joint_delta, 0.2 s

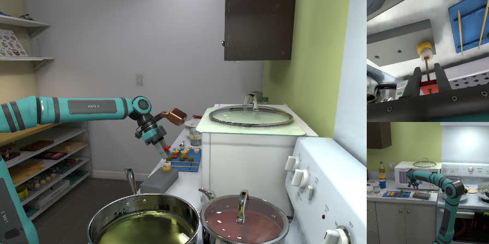R joints -39 -15 110 -29 68 65, 520 243 109, 51 -17 -84, 32 95 0, 28. Base. Camera 642 -783 491, -5 97 -23, 100 5 -2

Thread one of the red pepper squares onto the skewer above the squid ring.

R502501516503486505496 B500500500
